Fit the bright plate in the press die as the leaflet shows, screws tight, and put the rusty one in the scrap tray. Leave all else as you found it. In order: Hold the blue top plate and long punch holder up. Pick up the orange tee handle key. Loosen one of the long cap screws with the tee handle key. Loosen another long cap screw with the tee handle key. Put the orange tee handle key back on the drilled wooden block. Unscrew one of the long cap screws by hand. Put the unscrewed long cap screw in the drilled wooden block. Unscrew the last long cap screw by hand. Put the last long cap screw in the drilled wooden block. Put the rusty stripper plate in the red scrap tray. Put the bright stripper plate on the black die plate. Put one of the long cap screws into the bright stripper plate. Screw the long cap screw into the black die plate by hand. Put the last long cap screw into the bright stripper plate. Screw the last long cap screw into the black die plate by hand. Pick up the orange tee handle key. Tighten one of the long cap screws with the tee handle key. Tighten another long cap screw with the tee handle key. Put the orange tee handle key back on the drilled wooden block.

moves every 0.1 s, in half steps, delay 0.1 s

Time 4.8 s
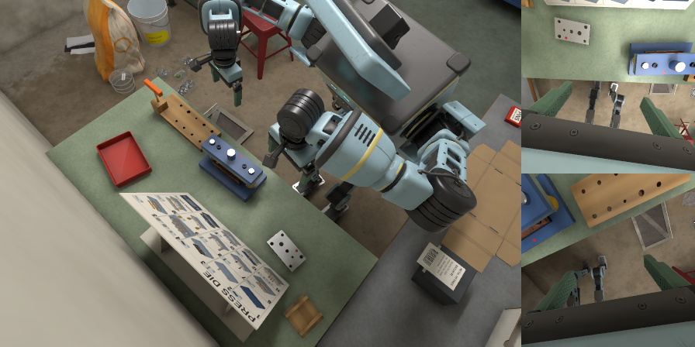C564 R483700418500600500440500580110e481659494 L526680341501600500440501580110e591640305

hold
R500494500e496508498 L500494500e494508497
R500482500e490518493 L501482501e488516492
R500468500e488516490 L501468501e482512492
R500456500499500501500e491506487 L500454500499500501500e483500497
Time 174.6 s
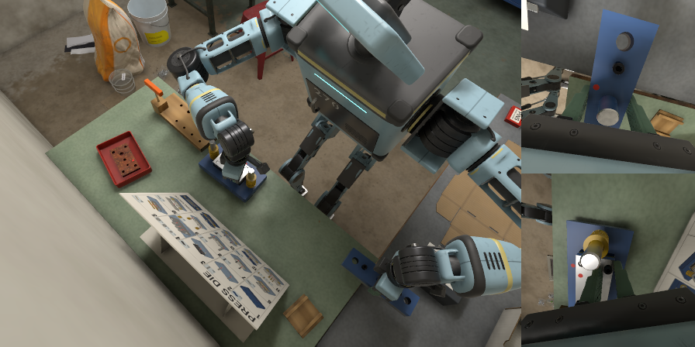C564 R494724355500600500482500402020e455680422 L589721279500600500436500423056e665654285

R500500503499380499500
R500498503500384497500
R500498503500384500500
R500500503500382500500
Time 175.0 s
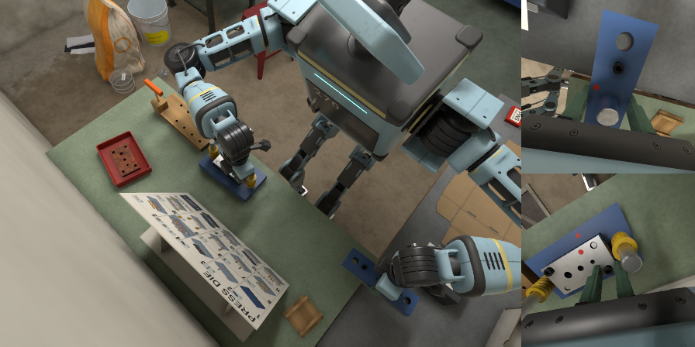C564 R494724355500600500574500433020e454675421 L589721279500600500436500423056e665654285

R500500503499382499500
R500498503499382499500e496480501
R500498503500384500500
R499498501500382500500
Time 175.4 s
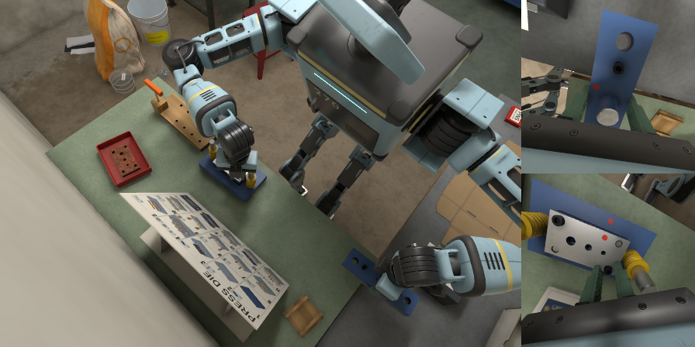C564 R494724355500600500600500505020e453672421 L589721279500600500436500423056e665654285

R500500503501382499500
R500500503500382497500
R500500503499384499500
R500500503499386499500
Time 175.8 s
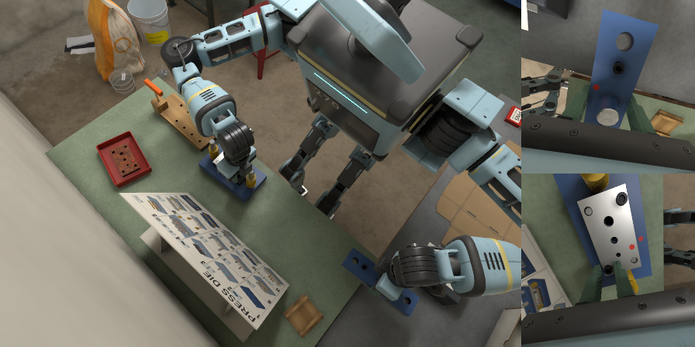C564 R494724355500600500550500587020e453669421 L589721279500600500436500423056e665654285

R500498503500388500500e497482497
R500498503500388500500
R501498501500388500500
R500498503499388499500
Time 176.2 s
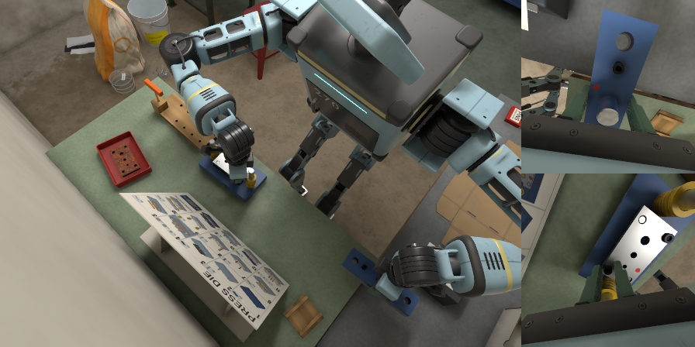C564 R494724355500600500478500597020e452667421 L589721279500600500436500423056e665654285

R500500503500388497500
R500500503501388499500
R501500501500388500500e499486496
R500498503500390500500
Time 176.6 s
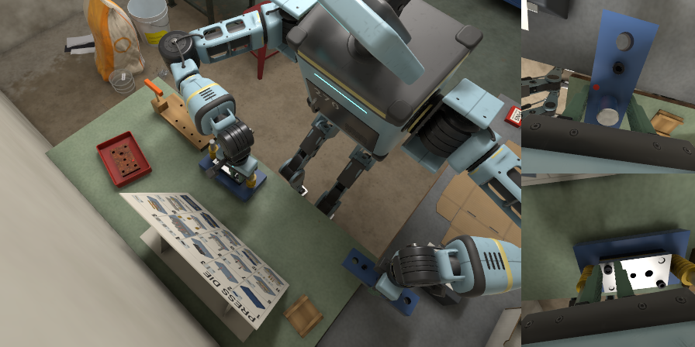C564 R494724354500600500407500537020e452664420 L589721279500600500436500423056e665654285

R500498503500438500489
R500498503500530500500
R500500503499592501500
R500500503499612501500
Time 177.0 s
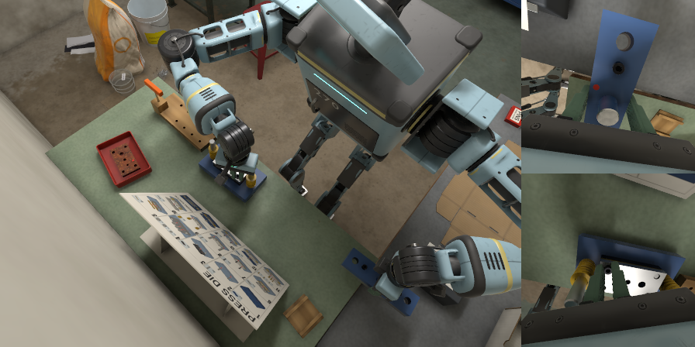C564 R494724355500600500410500543012e452664420 L589721279500600500436500423056e665654285

R500500503500612500500
R500500503500612500496e501504501
R500500503499614501500
R500500503499614501500
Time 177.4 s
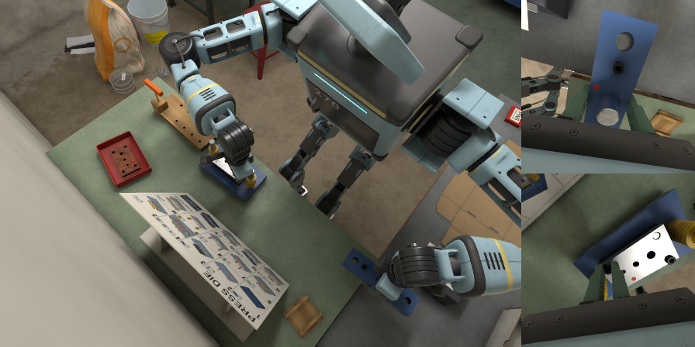C564 R494724355500600500474500596012e452666421 L589721279500600500436500423056e665654285

R500500503500612500500
R500500503500612500500
R500500503499612501500
R500500503499612501500e500506500
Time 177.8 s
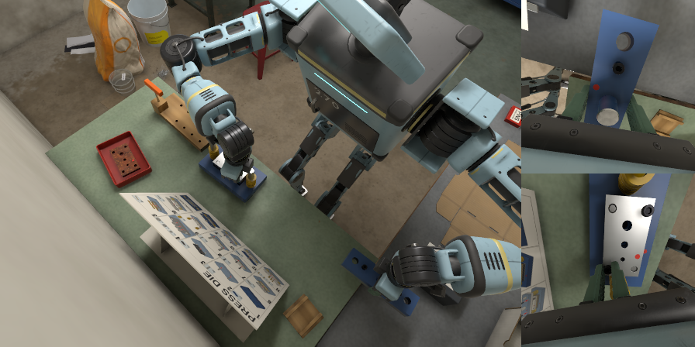C564 R494724355500600500546500589012e453669421 L589721279500600500436500423056e665654285

R500500503500614500500
R500498503500612500500
R500498503501612501500
R500498503501614501500
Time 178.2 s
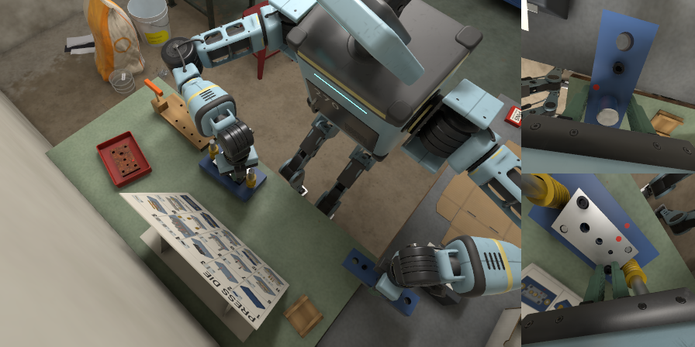C564 R494724355500600500599500512012e453672421 L589721279500600500436500423056e665654285

R500498503499616501500
R500498503499618501500
R500498503500616503500e503508500
R500498503501618501500
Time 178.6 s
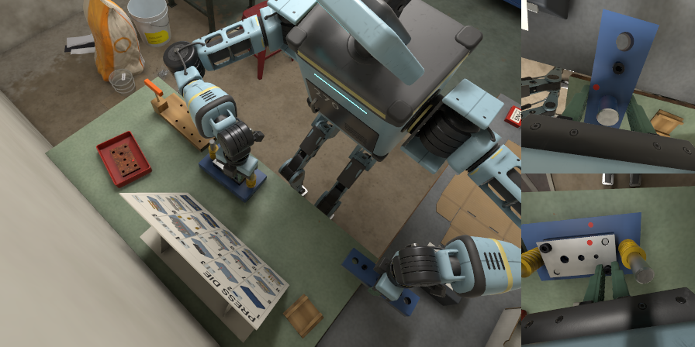C564 R494724355500600500580500439012e454675422 L589721279500600500436500423056e665654285

R500498503500620500500
R500498503499620501500
R500498503500618503500
R500498503500618500500e504512499
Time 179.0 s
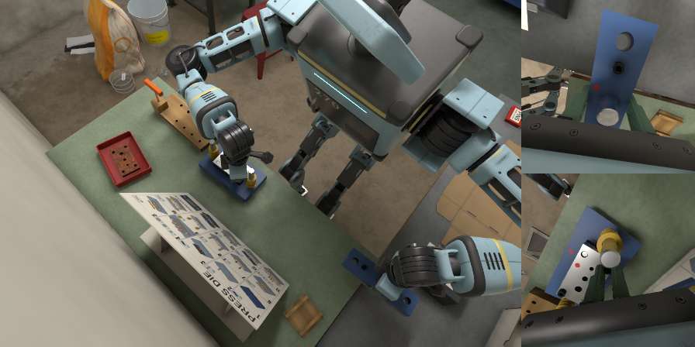C564 R494724354500600500490500400012e455679422 L589721279500600500436500423056e665654285

R500498503500614500500
R500498503500578500500
R500498503500530500500
hold
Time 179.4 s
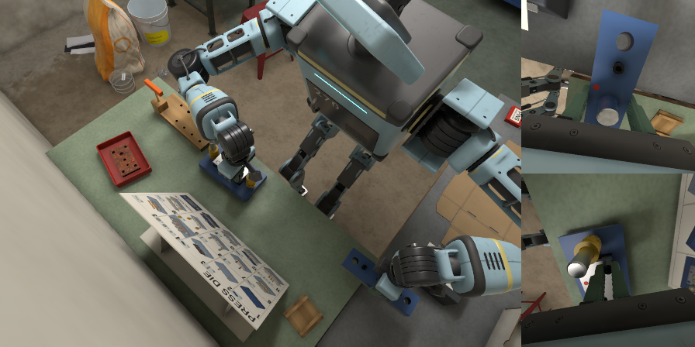C564 R494724354500600500438500422012e456681422 L589721279500600500436500423056e665654285

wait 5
R498496504
hold
hold
R500496503500450500510
R500496503500400500508
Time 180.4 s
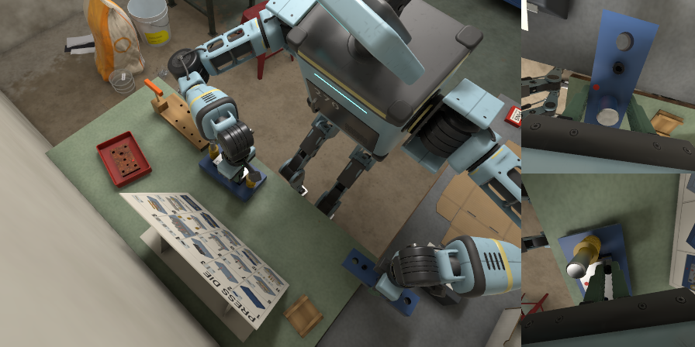C564 R494724354500600500451500413016e455680422 L589721279500600500436500423056e665654285

R500498503500384500500
R500500503499384499500
R500500503499384499500e493478501
R501500504500382500500
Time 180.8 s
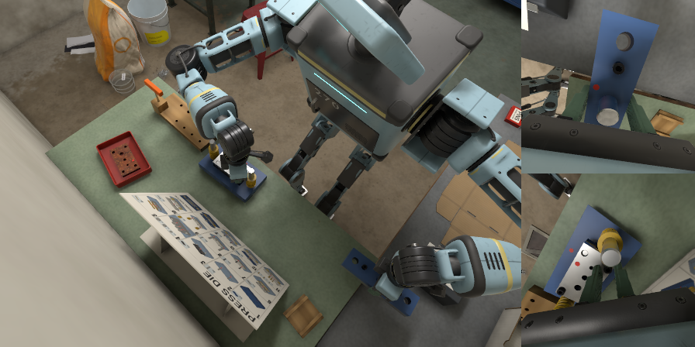C564 R494724354500600500536500407020e454676422 L589721279500600500436500423056e665654285

R500498503500382500500
R500498503500382497500
R500500503499382499500
R500500503500382500500
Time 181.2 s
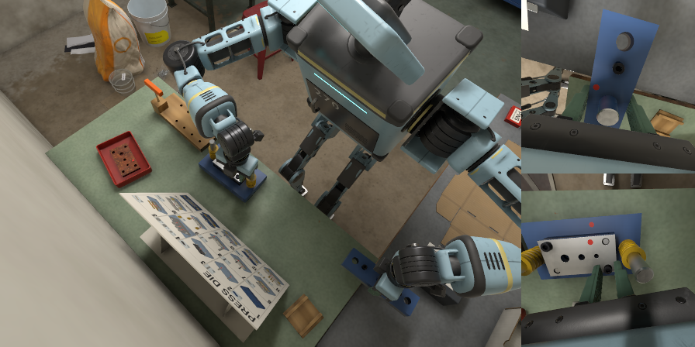C564 R494724355500600500596500470020e453673421 L589721279500600500436500423056e665654285

R500498503500382500500
R499498501499382499500e497480500
R500500503499382499500
R500500503500384500500
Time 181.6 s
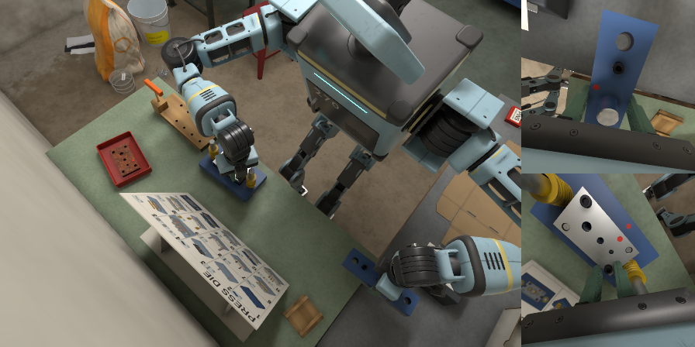C564 R494724354500600500583500556020e453670421 L589721279500600500436500423056e665654285

R500500503501384499500
R500498503501386499500
R500498503499388499500
R500498503499386499500
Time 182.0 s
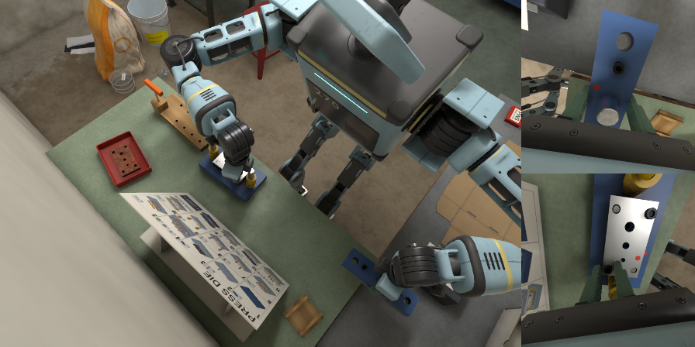C564 R494724355500600500511500599020e453668421 L589721279500600500436500423056e665654285

R500498503500386500500e497484497
R500500503500388500500
R500500503499388499500
R500498503500386497500
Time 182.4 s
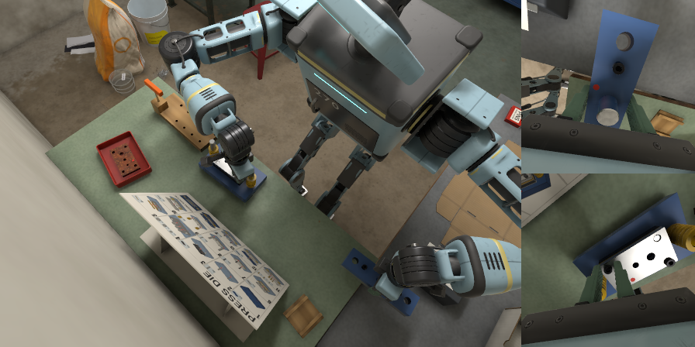C564 R494724355500600500431500572020e452665421 L589721279500600500436500423056e665654285

R500498503500388500500
R501498501500390500500e499488499
R501500501500438500488
R500500503500528500500
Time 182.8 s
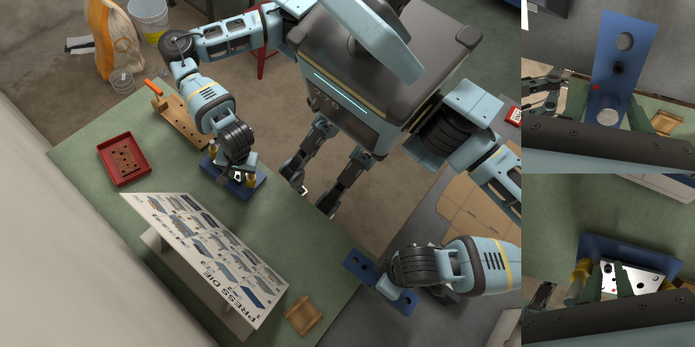C564 R494723355500600500401500512019e452664421 L589721279500600500436500423056e665654285

R500500503500592500500
R500500503500612500500
R500500503499612501500e500504500
R500500503499612501500
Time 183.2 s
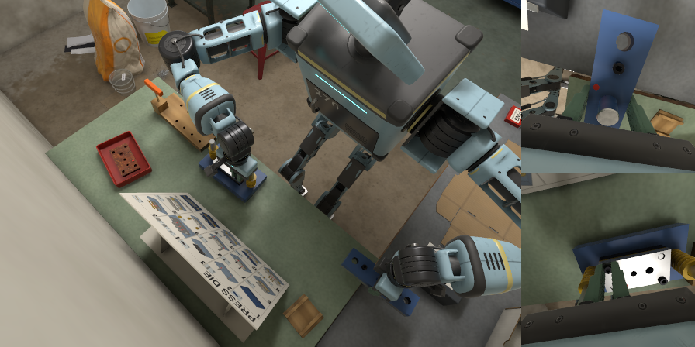C564 R494724354500600500428500570012e452665421 L589721279500600500436500423056e665654285

R500500503500614500500
R500500503500612500500
R500500503500612500500
R500500503500612500500
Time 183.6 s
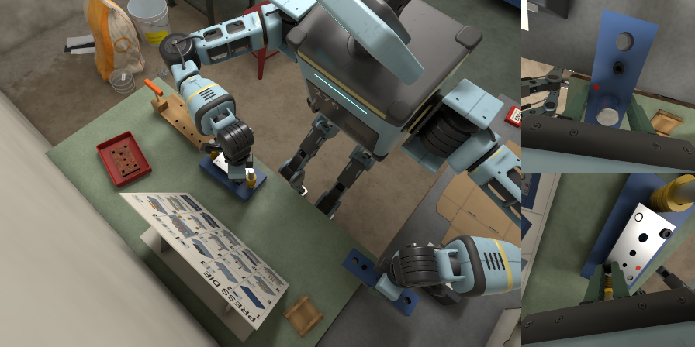C564 R494724355500600500517500599012e452668421 L589721279500600500436500423056e665654285

R500500503499612501500e503506500
R500500503500612503500
R500500503501612501500
R500500503500612500500
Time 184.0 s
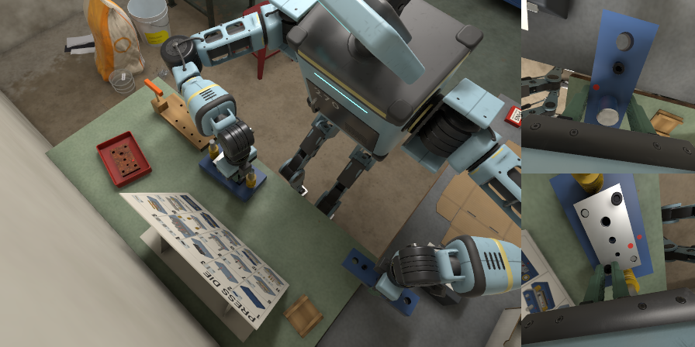C564 R494724355500600500579500561012e453669421 L589721279500600500436500423056e665654285

R500500503499614501500
R500500503499614501500e501508501
R500500503499616501500
R500500503500616500500
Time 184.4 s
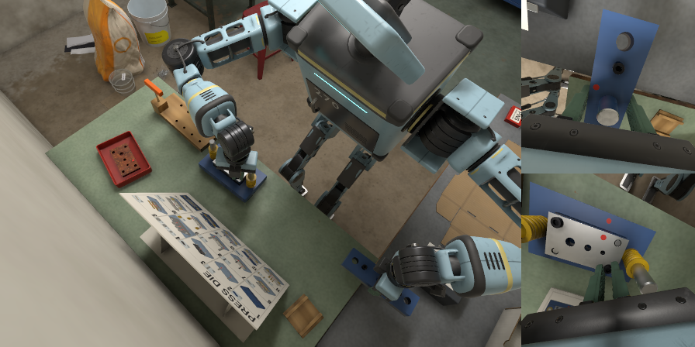C564 R494724355500600500598500479012e453672421 L589721279500600500436500423056e665654285

R500500503500618500500
R500500503501618501500
R500500503501618501500
R500500503500618503500e503510500
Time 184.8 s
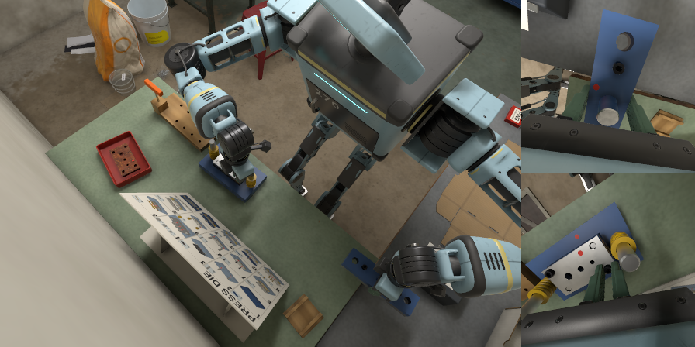C564 R494724355500600500534500406012e454677422 L589721279500600500436500423056e665654285

R500500503499618501500
R498500504500618500500
R498498504500614500500
R498498504501578501500
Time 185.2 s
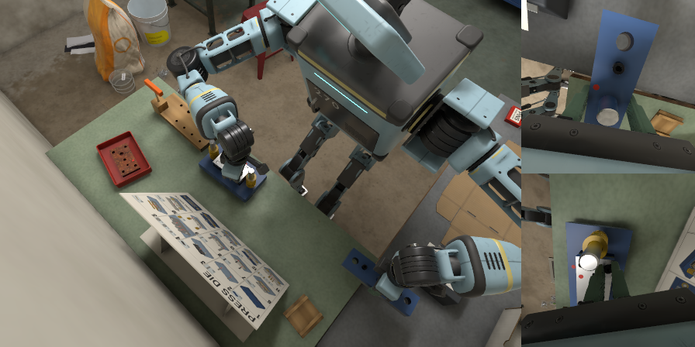C564 R494724354500600500448500415012e455680422 L589721279500600500436500423056e665654285

R498498504501528501500
R498498504500506500500
hold
R498498504500500500510
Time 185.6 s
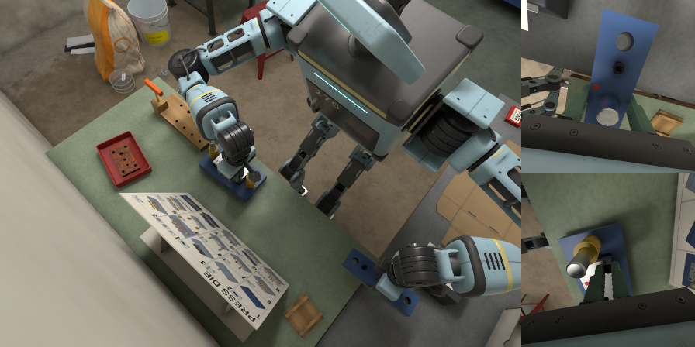C564 R494724354500600500437500422012e456681422 L589721279500600500436500423056e665654285

R498498504500498500508
hold
hold
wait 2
R501484501
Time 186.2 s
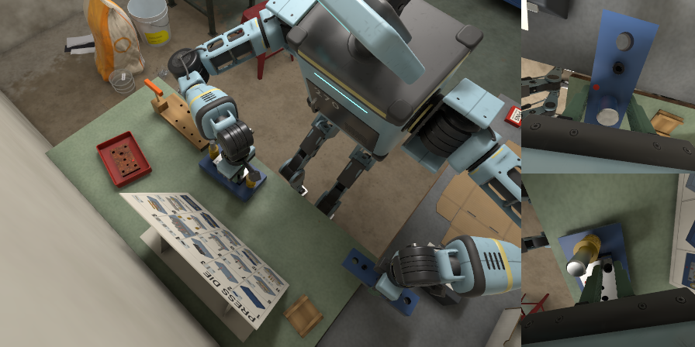C564 R494724355500600500437500422020e456681422 L589721279500600500436500423056e665654285

R498468504500496500516
R487446515499482501500e486462508
R472432532500464500500e474432527
R454438551500440500500e471434557
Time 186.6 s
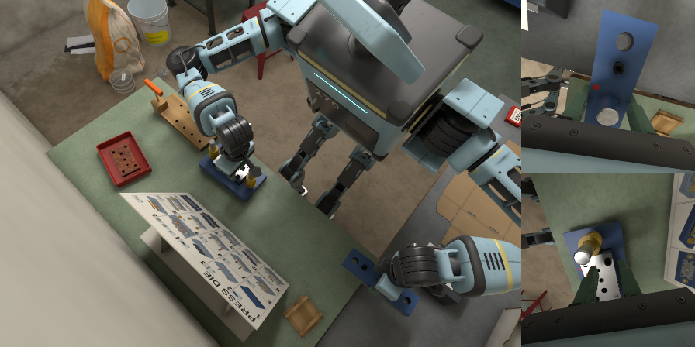C564 R492715356500600500446500416036e452672424 L589721279500600500436500423056e665654285

R438452566500420500500e474450584
R431466572500414497500e481452594
R432474571500414497500e488462596
R432480571500414500500e497478593
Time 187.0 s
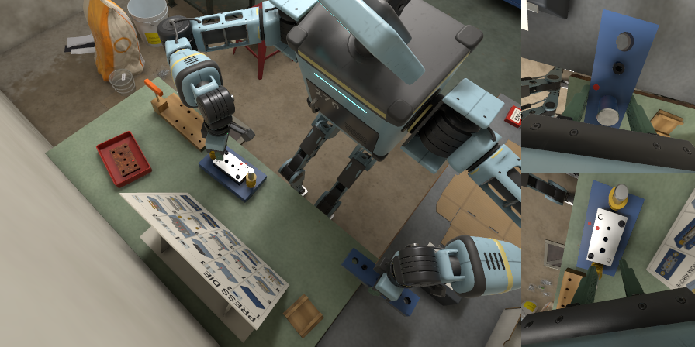C564 R480706368500600500493500400036e449664439 L589721279500600500436500423056e665654285

R434486570500414500500e504486589
R434488573500416500500
R434492573500418500500
R434494570500418500500
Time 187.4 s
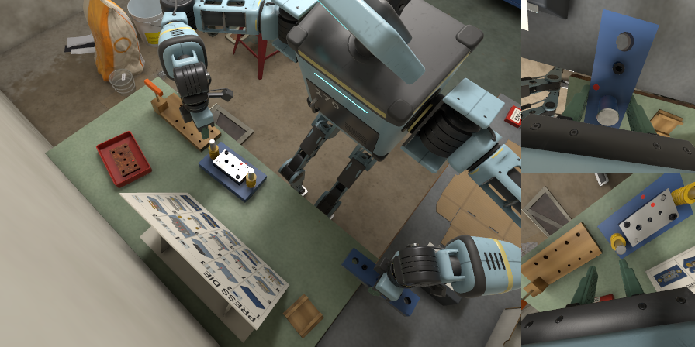C564 R465702383500600500554500416036e449660459 L589721279500600500436500423056e665654285

R435494568500418500500
R434494570500418500500
R434496570500418500500
R435498568500418500500
